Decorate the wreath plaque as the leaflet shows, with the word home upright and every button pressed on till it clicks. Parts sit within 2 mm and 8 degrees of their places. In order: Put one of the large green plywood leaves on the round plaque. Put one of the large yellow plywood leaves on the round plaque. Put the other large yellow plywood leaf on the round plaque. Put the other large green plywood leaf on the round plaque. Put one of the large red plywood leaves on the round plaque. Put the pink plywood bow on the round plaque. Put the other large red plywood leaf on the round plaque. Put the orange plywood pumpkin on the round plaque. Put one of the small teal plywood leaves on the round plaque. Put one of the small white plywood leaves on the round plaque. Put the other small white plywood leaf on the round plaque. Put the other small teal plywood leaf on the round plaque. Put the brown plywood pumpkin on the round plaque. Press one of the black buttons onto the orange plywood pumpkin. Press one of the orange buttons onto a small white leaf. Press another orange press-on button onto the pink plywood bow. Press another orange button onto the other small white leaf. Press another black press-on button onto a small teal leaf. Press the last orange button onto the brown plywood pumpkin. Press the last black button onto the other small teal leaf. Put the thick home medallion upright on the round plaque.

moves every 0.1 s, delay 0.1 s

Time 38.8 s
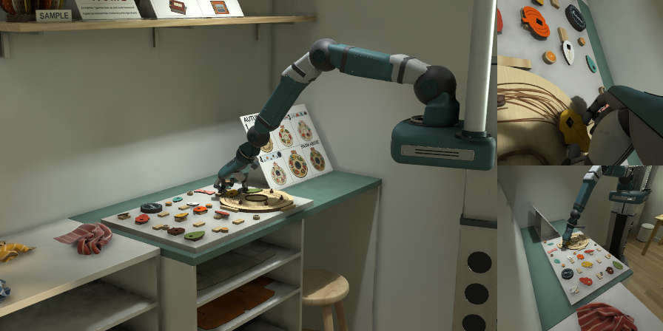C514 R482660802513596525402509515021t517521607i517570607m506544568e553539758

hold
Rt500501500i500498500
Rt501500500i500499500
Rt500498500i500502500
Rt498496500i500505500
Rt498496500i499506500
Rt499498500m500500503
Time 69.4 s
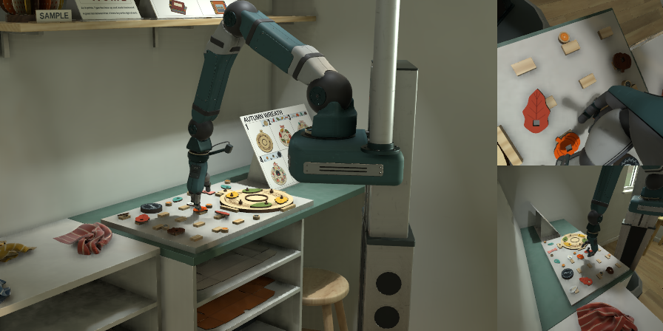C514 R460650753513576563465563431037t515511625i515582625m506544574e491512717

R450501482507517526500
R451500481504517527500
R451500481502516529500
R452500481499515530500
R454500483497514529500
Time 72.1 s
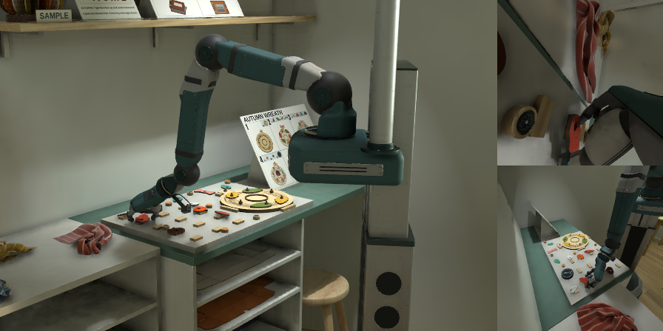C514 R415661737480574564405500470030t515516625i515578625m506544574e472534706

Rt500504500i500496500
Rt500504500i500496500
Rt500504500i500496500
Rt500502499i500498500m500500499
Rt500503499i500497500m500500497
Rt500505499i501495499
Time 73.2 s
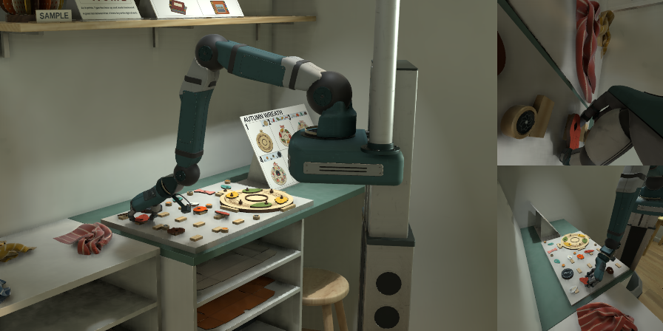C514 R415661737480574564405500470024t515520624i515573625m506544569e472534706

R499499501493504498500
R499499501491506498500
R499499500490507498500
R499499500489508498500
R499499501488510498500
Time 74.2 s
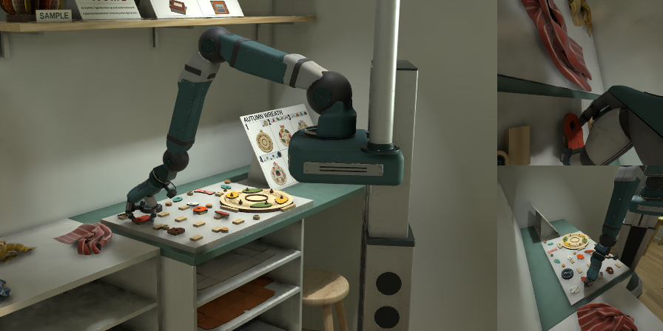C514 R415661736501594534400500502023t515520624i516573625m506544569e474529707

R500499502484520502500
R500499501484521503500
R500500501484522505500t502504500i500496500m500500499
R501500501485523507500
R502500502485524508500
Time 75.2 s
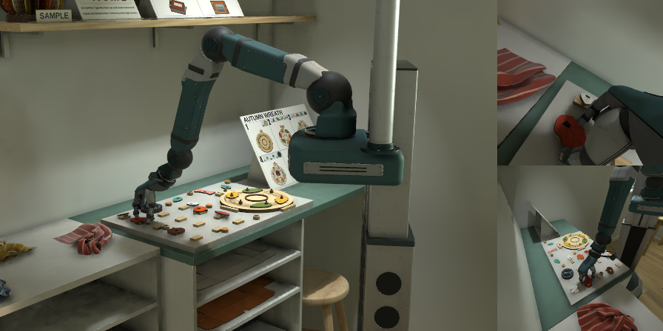C514 R415661736483597483431500572023t516520625i515573625m506544568e476529710

R503501501492516512500
R503501501493514511500t499504499
R503501500493512510500
R502501500494511510500
R502501500495509510500
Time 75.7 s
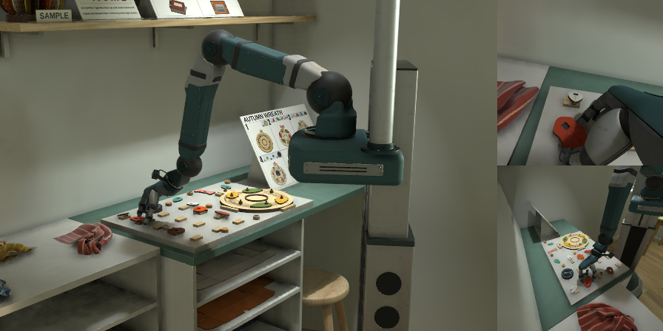C514 R415661736459588477452500588023t516520624i515573625m506544568e476531712

R502502500496507509500
R502501501497506508500
R501499501
R500496500
R500492500
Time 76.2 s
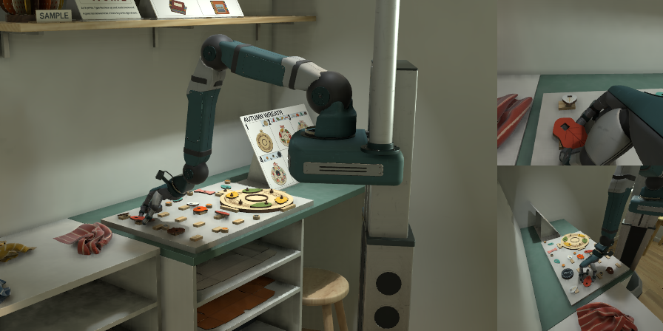C514 R416660736446581477461500592023t515520624i515573625m506544568e476534713

R500489500500500500500
R500487500
R500488500
R500493499
hold
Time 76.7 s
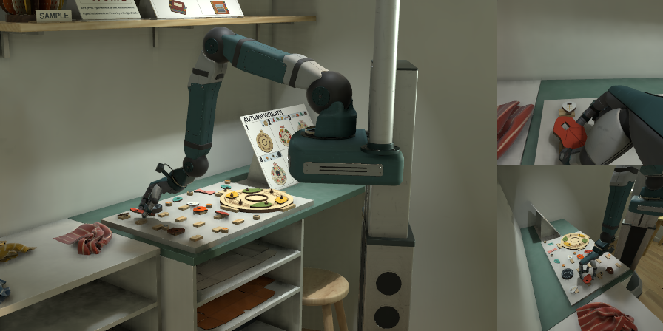C514 R416655736446581477461500592023t515520624i515573625m506544568e477529712

hold
hold
R504495503500501500500
R511492507500502499500
R524493515501504499500
R537497523501506498500
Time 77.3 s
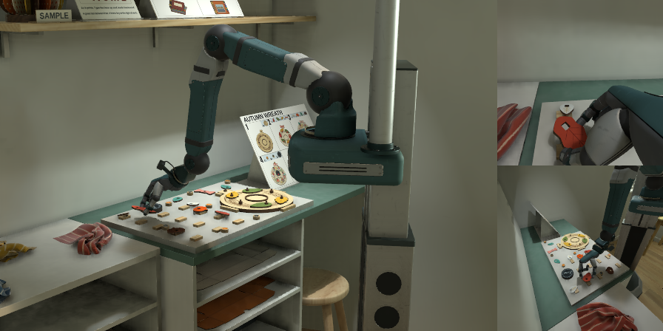C514 R417653737446581478462500593023t515520624i515573625m506544568e478527712

R545499528501508497500
R547500530501508497500
R548499530501509497500
R548499530501509497500
R548499530501509496500
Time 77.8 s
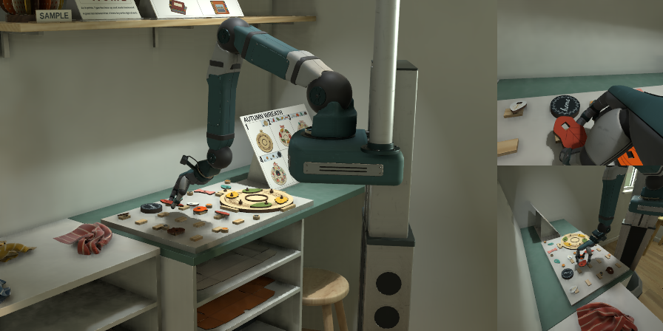C514 R439652752447584487476500597023t515520624i515573625m506544568e487523722

R548500531501510496500
R548500531501510497500
R548499531500510497500
R548499530500510496500
R548499530500510496500
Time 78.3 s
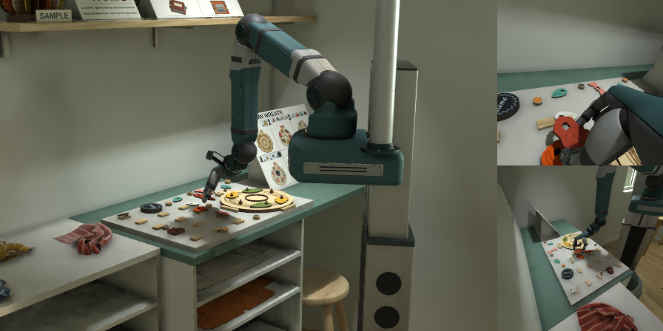C514 R463652768450587497493499600023t515520624i515573625m506544568e500520733

R549499531500510497500
R549499531500510497500
R549499531500510497500
R548499531500510497500
R548499531499510497500
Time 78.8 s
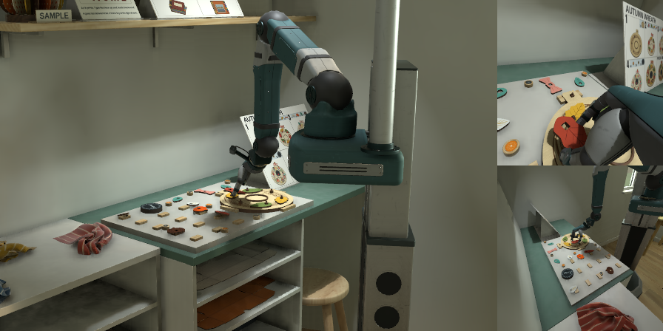C514 R487652784456589505511500599023t515520624i515573625m506544568e516519742

R549500531499509497500
R549499531499509496500
R548500530499508497500
R541503525499507497500
R532507519500505498500
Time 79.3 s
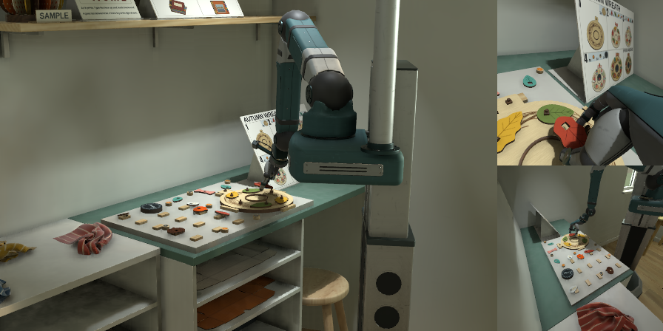C514 R511651801462592510527500596023t515520624i515573625m506544568e531519747

R519508511500503499500
R508508504
hold
R501502500
hold
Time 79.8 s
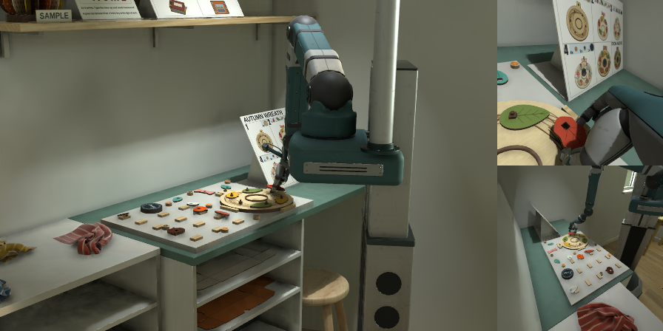C514 R520655806464593512532501595023t515520624i515573625m506544568e536522749

hold
R500502500
R500504499
R500505499
R500504499
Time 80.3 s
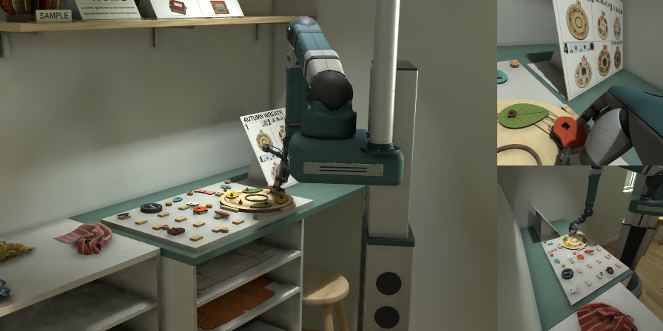C514 R520656806464593512532500595023t515520624i515573625m506544568e536523750

R500502500
R500501501
R501501501
R501502501
R500502500
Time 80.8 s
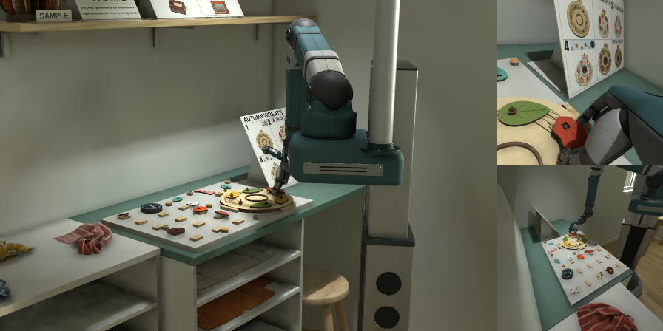C514 R520657806464593512532500595023t515520624i515573625m506544568e536524750

hold
R500501500
R500501500
R500501500500500500500
hold
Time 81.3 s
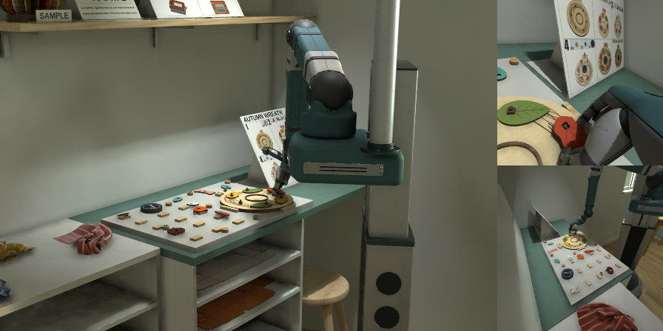C514 R520658806464593512532500595023t515520624i515573625m506544568e536525751

hold
R500499500
R500497500
R500497499
R500499498
hold
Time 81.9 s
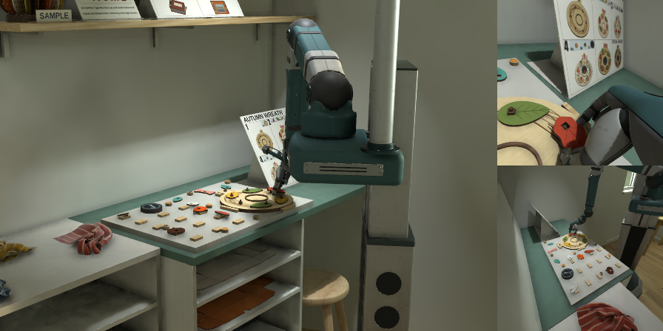C514 R520657806464593512532500595024t515520624i515573625m506544568e536524750

R500501501
R500502501
hold
R500501500
R500501500
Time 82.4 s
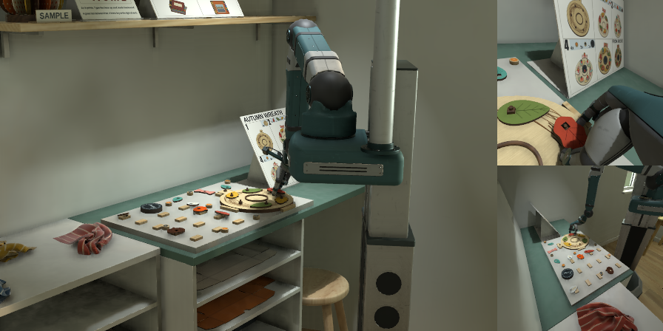C514 R520658806464593512532500595023t515520624i515573625m506544568e536525750

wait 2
Rt500502500i500498500
Rt499500500i500499500
Rt500498500i500502500
Rt500496500i500505500
Rt500494500i500507500m500500502
Rt500493500i500507500m500500504
Ri500506500m500500504
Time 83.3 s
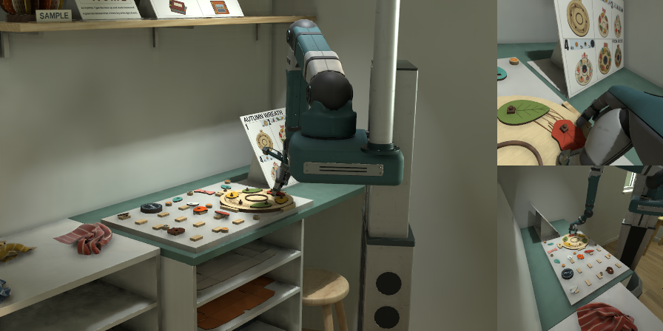C514 R520658806464593512532500595029t515516624i515577625m506544569e536525751

Rt500496500m500500503
Ri500503500m500500502
hold
Rt499500500m500500501
Rt500509500i500492500m500500499
Rt501518498i501483498m500500497
R499497500t501527495i502475495
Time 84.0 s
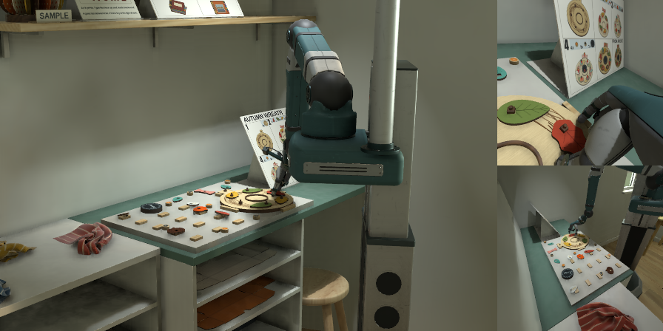C514 R520658806464593512532500595035t515512624i515581625m506543574e536525751

R498489499500498499500t501516497i502485497m500500497
R492485492502492495500t500507499i500494499m500500497
R482485482504484490500t499498501i499501501m500500497
R474490473506477485500t499486502i498513502m500501503
R470495469506473483500t499483502i499516502
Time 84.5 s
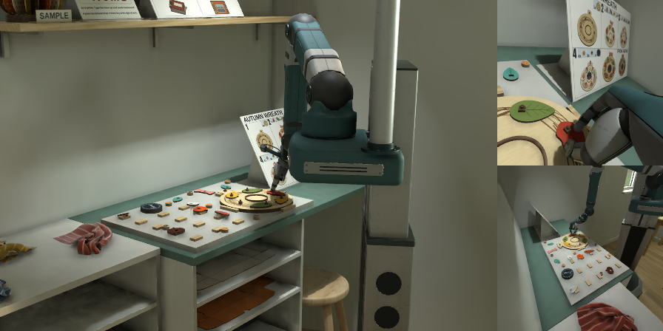C514 R517653802470595511521495598008t516531622i516564624m506544568e534520748

R475497474506477485500t500488501
R486499486503488493500i500505500m500499503
Rm500499502
hold
R500500500500500500500
